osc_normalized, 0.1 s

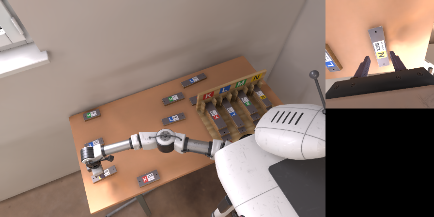R 543 637 63, 0 1 -100, -100 -7 0, 56. Base. Camera 11 433 1322, 51 -17 -84, -38 -93 -5

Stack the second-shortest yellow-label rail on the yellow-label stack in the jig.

[-0.004, -0.007, -0.073, 0.000, 0.000, 0.000, -0.02, 0.000, 0.000, 0.000]
